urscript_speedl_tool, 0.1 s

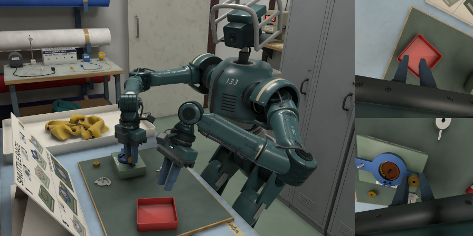R -143 579 987, 1 100 0, 78 -1 -63, 22. L -16 511 743, -30 93 -22, -60 -1 80, 22. Base. Camera 659, 1 39 92, 100 -3 0

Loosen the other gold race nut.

speedl(in_tool([0.000, 0.001, 0.000, 0.07, -0.01, -0.65]), a=5) # right
rq_move(224) # right
speedl(in_tool([0.000, 0.000, 0.000, 0.00, 0.00, 0.00]), a=5) # left
rq_move(203) # left
set_base([0.000, 0.000, 0.00])
